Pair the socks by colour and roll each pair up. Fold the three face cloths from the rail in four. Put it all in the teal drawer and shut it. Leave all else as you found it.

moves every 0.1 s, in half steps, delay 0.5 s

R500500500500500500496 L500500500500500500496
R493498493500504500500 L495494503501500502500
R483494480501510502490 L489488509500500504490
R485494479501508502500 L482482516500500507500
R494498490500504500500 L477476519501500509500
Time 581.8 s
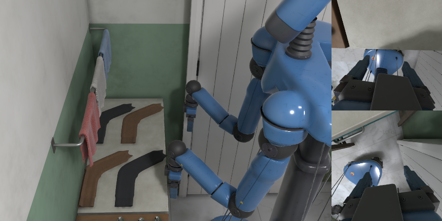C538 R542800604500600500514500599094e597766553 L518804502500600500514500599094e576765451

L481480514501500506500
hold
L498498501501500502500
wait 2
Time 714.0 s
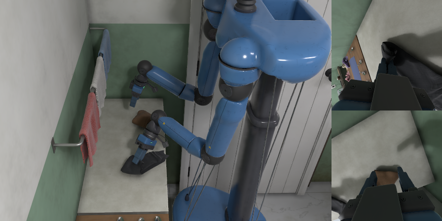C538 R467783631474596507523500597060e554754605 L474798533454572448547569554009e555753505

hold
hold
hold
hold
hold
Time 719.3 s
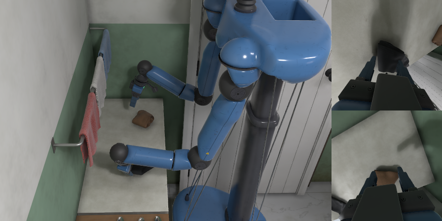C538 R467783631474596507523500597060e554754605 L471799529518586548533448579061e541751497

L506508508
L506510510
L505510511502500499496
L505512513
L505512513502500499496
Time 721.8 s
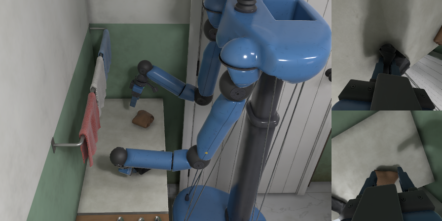C538 R467783631474596507524500597060e555754605 L473806533522583551532445577021e539751497

hold
hold
hold
L500502500498498501496
hold
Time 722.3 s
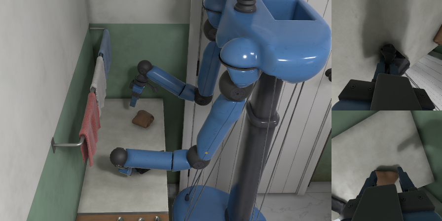C538 R467783631474596507523500597060e554754605 L473806533522583552533444576014e539751497

L500502500
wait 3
L498500494496498502500
L497496488493496503500
L498492484491496504497
L498492479491494504497
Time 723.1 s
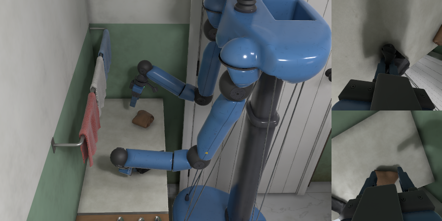C538 R467783631474596507523500597060e554754605 L473806533521583552532444576013e540751497

L497492477491492504497
L496492476491492504500
L497494471491492504500
L498498468490490502497
L497498462492488501500
L497498456493486503500
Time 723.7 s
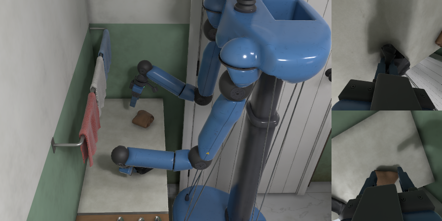C538 R467783631474596507523500597060e554754605 L473804530518586548531449580013e542751497

L499498451493484503500
L498498449492484501500
L498498449494484500500
L499498451494484500500
L498500453494486500500
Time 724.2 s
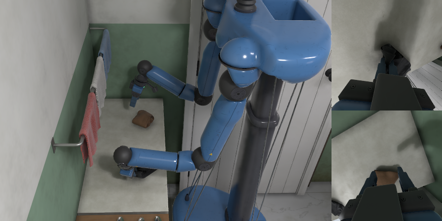C538 R467783631474596507523500597060e554754605 L472803522512590542524456587012e545752496

L498500458494488500500
L498500464496490500500
L501500471496490500500
L500500485
L500500496
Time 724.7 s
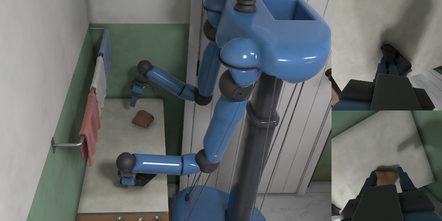C538 R467783631474596507523500597060e554754605 L471803508504593538511462592012e548753494

hold
hold
hold
hold
hold
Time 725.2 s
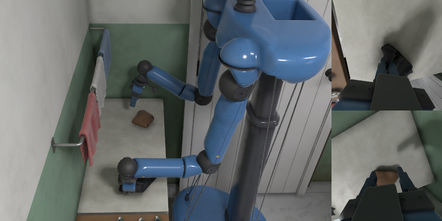C538 R467783631474596507523500597060e554754605 L471802500501594534503466594012e549753493

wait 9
L501494502492502501500
L504488505483506501500
L506484508477508501500
L506482508473510503500
L506482510471510503500
L506484510471512503500
L506486510471514503500
L507488512471514503497
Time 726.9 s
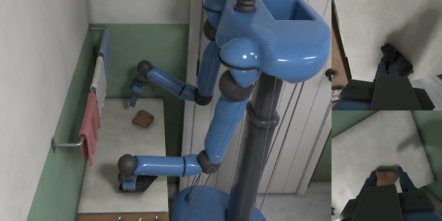C538 R467783631474596507523499597060e554754605 L471801500501596529505471596011e549753494

L508490514470514506500
L509492516471516508500
L509492516471518508500
L509494518471518508500
L511498517470516510500
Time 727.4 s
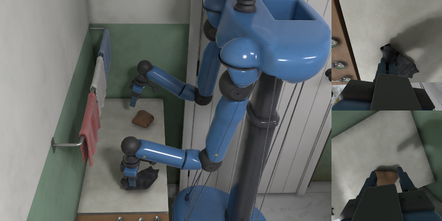C538 R467783631474596507523499597060e554754605 L473797503500600502516498599011e551753496

L511500517470516512500
L511502517470516512500
L514504518470516512500
L514508518473516513500
L514508518475514513500
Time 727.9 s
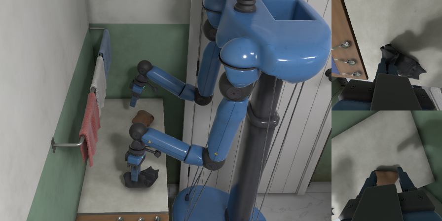C538 R467783631474596507523500597060e554754605 L475795507491596475530527591011e555754498

L513510516477512512500
L511510515480510510500
L510510513482508509500
L509512511487506510500
L508514510489506509500
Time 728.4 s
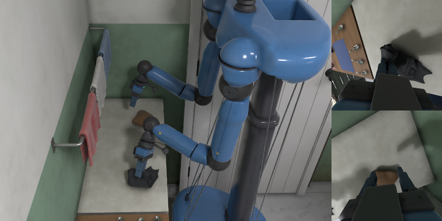C538 R467783631474596507523500597060e554754605 L479796512475584452538554575010e561754498

L508514508490506506500
L508514508490504506500
L506512508492502506500
L503510507493502503500
L504508505494502502500
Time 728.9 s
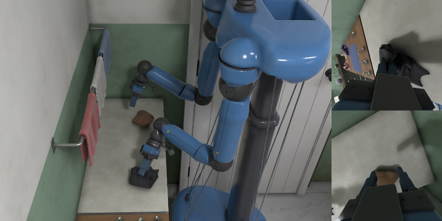C538 R467783631474596507523500597060e554754605 L482798516462571440538571560010e563754497

L503506503496502502500
hold
hold
hold
hold
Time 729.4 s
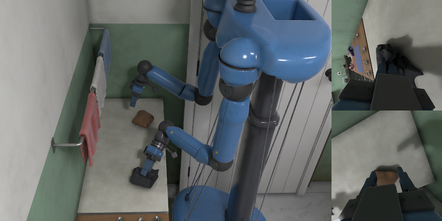C538 R467783631474596507523500597060e554754605 L483802518456563436535578552010e562754498

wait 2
L499498498500500500495
L499496498502500499510
L498496496
L499496498502500499513
L502494504503500497500
L505494507507500495500
L506492510508500494500
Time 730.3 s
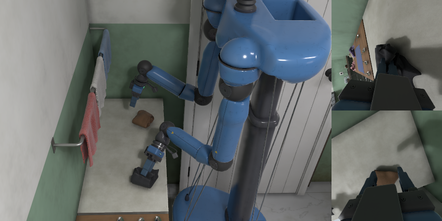C538 R467783631474596507523500597060e554754605 L484802519455562435535579550010e562754498

L510490513508500494500
L511490515510500494500
L510490513511500491504
L509488511515500489500
L506488510517500489507
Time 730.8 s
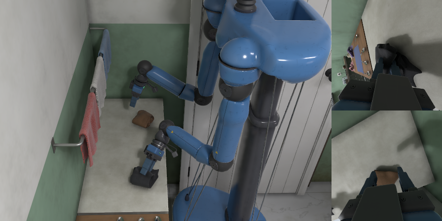C538 R467783631474596507523500597060e554754605 L484801519456565438537576553022e563754497

L506488508521500489500
L506486508525500487504
L505488507526498485500
L502488506528498484504
L500488506531498485500
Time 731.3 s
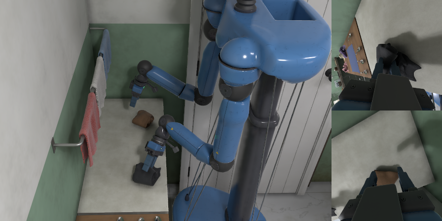C538 R467783631474596507523500597060e554754605 L486798523462574445543567561022e563754496

L502488506531498485504
L501490502528496484500
L498494496528496484504
L494496492530496483500
L491496484529496481503
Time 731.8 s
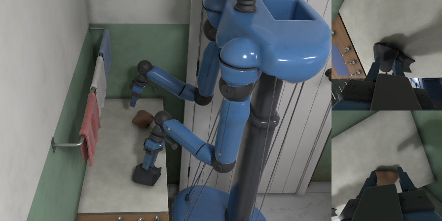C538 R467783631474596507523500597060e554754605 L488795525473589465549545575037e564754495

L486496477529496481500
L484498472530498483504
L481498471528498484500
L483498470526496485500
L484496472523496486500
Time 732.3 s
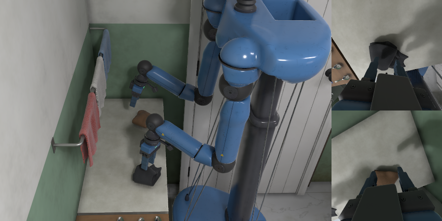C538 R467783631474596507523500597060e554754605 L487793525488599491551514585045e564754496

L486498477518498491500
L493498488
L499498498502500499503
hold
hold
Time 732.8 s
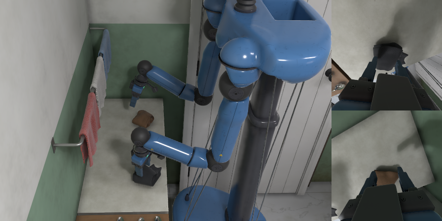C538 R467783631474596507523500597060e554754605 L483792518504598519548482586052e558754496

hold
hold
hold
L503506497507494495503
L505510491512490493508
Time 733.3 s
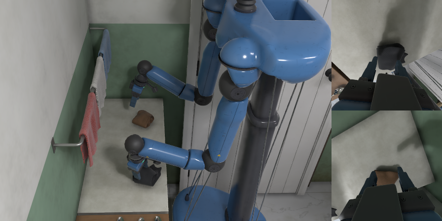C538 R467783631474596507523500597060e554754605 L481792515508596527547473584052e554754496

L504512490516486491500
L505512491518486491503
L505514491518488491500
L504516494516492491500
L502516499512496493500
L501518502508500494500
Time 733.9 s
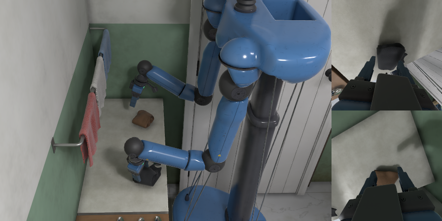C538 R467783631474596507523500597060e554754605 L482793514510595531543468585063e554754496

L501518502507502495500
L501518502507502495500
L501518502507502495500
L502514504505502496496
L502510506501500497500
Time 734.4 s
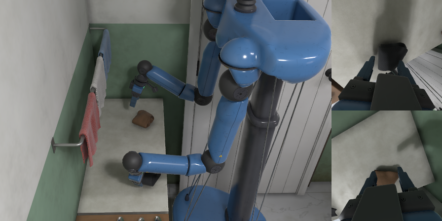C538 R467783631474596507523500597060e554754605 L483797512514588546531452582066e554753494

L502506506
L503508507
L504508509500500500496
L505510511
L505510511502500499496
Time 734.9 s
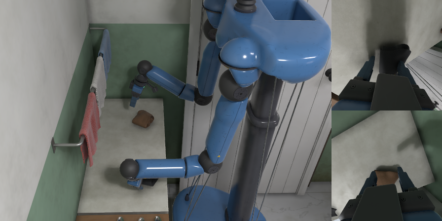C538 R467783631474596507523500597060e554754605 L483802513519584551530446578066e551753494

L505512513
L505514513504500498496
L507516517
L507516517504500498496
hold
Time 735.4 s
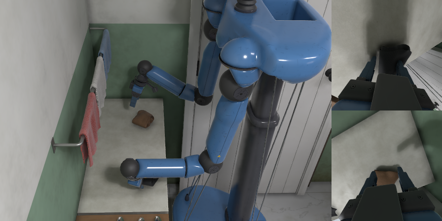C538 R467783630474596507523499597060e554754605 L483803514519585550530447579058e551753494

L505514513504500498496
hold
L505512511506500500496
hold
L501510508504500498496
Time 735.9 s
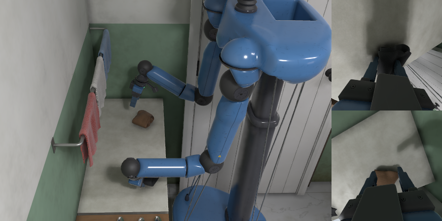C538 R467783630474596507523499597060e555754605 L484804515519585549530447579047e552753494

hold
L501508508502500499496
hold
L500506504503500501496
hold
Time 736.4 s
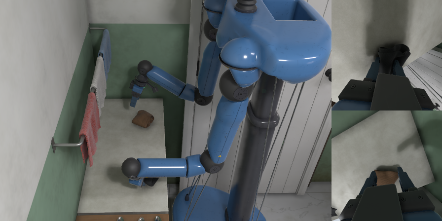C538 R467783631474596507523499597060e555754605 L484805516519585550530447579039e553753494

L502506504502500499496
hold
L501504502500500500496
hold
L500504500500500500496
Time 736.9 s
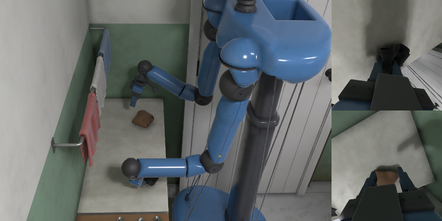C538 R467783631474596507523499597060e555754605 L484805516519584550530446579028e553753495

hold
L500504500500500500496
hold
hold
hold
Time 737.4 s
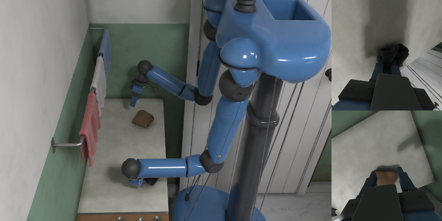C538 R467783631474596507524500597060e554754605 L485805517519584551530446578023e553753495

L500504500498500501496
hold
L497502493494498500500
L492500482490498502500
L489496472487498505496
L485492465485496506500
L485492465483496505496
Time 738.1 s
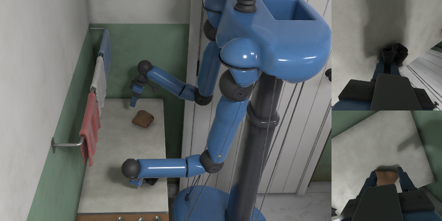C538 R467783631474596507523500597060e554754605 L484805517519584551530445578019e552753494

L484488466481496506500
L486486471479498507506
L492486480479498507500
L499484492478500509500
L501482502474502511500
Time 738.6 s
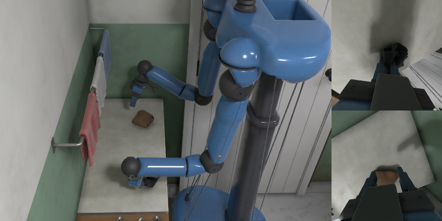C538 R467783631474596507523500597060e555754605 L482804511515589544530453583016e552753494

L504480509472502510500
L508480514470504510500
L509482518468506511500
L509484518468506511500
L509488516470506512500
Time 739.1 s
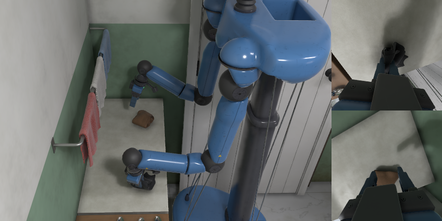C538 R467783631474596507523500597060e554754605 L480800506508596525532473591016e554753495

L509490516470506512506
L509492516470508512500
L509494516470508512500
L507496517471508514500
L508498518471508514500
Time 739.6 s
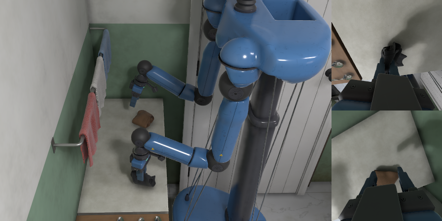C538 R467783631474596507523500597060e554754605 L482795510498600496537505593015e559754497

L509500518473508513500
L509504518473508513500
L509508518473506513500
L511510517476506514500
L511510517477506514500
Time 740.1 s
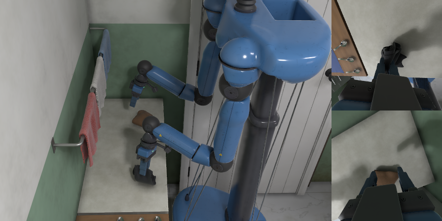C538 R467783631474596507523499597060e554754605 L484793514484594469541535584015e562754496

L511512515479506511500
L508512514482506509500
L505514513484504509500
L505516511488504507500
L506516508490504506500
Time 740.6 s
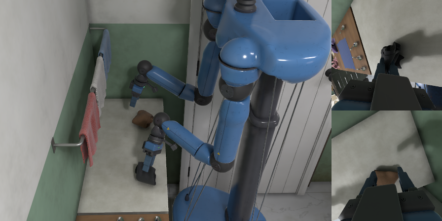C538 R467783631474596507523500597060e554754605 L487795519470580448539560570015e563754496

L506516508490502506500
L505514507492502506500
L504508505
L501504502
L500502500500500500500
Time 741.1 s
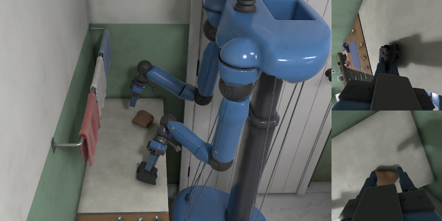C538 R467783631474596507523500597060e554754605 L489799523461569439537573558015e562754498

hold
hold
hold
hold
hold
